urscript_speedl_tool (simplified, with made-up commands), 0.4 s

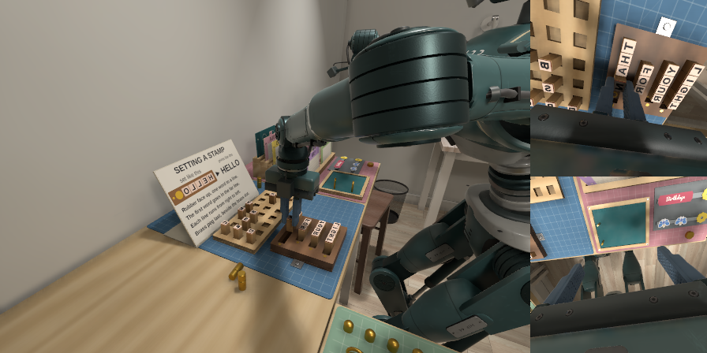R 273 156 791, 0 100 0, 38 0 92, 110. L 56 332 508, 0 100 0, 88 0 -47, 15. Base. Camera 387, 0 40 91, 100 1 0

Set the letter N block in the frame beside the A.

right: speedl(in_tool([0.000, 0.000, 0.000, 0.00, 0.00, 0.00]), a=5)
right: rq_move(0)
left: speedl(in_tool([0.003, 0.000, 0.023, 0.00, 0.00, 0.00]), a=5)
left: rq_move(255)
set_base([0.000, 0.000, 0.000])
